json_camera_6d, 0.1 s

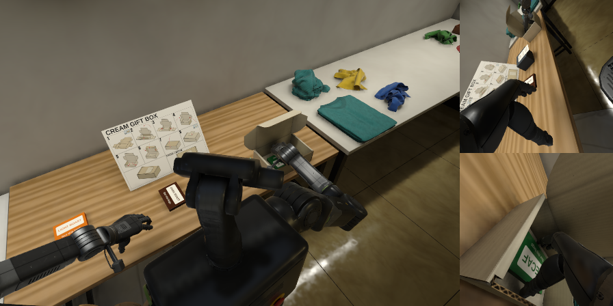R 257 30 1237, 42 42 81, -50 -64 59, 96, tips 16 -12 123, 21 106 124, 4 106 125, -13 107 122, -28 105 102. L -326 295 871, -12 56 82, -65 58 -49, 96, tips 15 12 123, 21 -104 125, 4 -106 125, -12 -107 121, -28 -104 102. Base. Camera 943, -4 -69 -72
{"right": {"position": [0.257, 0.030, 1.237], "rotation": [-0.759, 0.649, 0.054, -0.501, -0.635, 0.588], "gripper": 0.096, "thumb": [0.016, -0.012, 0.123], "index": [0.021, 0.106, 0.124], "middle": [0.004, 0.106, 0.125], "ring": [-0.013, 0.107, 0.122], "little": [-0.028, 0.105, 0.102]}, "left": {"position": [-0.326, 0.295, 0.871], "rotation": [0.750, 0.595, -0.290, -0.650, 0.581, -0.490], "gripper": 0.096, "thumb": [0.015, 0.012, 0.123], "index": [0.021, -0.104, 0.125], "middle": [0.004, -0.106, 0.125], "ring": [-0.012, -0.107, 0.121], "little": [-0.028, -0.104, 0.102]}, "base": [0.000, 0.000, 0.000]}

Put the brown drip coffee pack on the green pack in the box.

{"right": {"position": [0.256, 0.024, 1.230], "rotation": [-0.759, 0.649, 0.054, -0.501, -0.635, 0.588], "gripper": 0.096, "thumb": [0.016, -0.012, 0.123], "index": [0.021, 0.106, 0.124], "middle": [0.004, 0.107, 0.125], "ring": [-0.013, 0.106, 0.122], "little": [-0.028, 0.105, 0.102]}, "left": {"position": [-0.326, 0.295, 0.872], "rotation": [0.750, 0.595, -0.289, -0.650, 0.581, -0.490], "gripper": 0.096, "thumb": [0.015, 0.012, 0.123], "index": [0.021, -0.106, 0.124], "middle": [0.004, -0.107, 0.125], "ring": [-0.012, -0.107, 0.121], "little": [-0.028, -0.104, 0.102]}, "base": [0.000, 0.000, 0.000]}
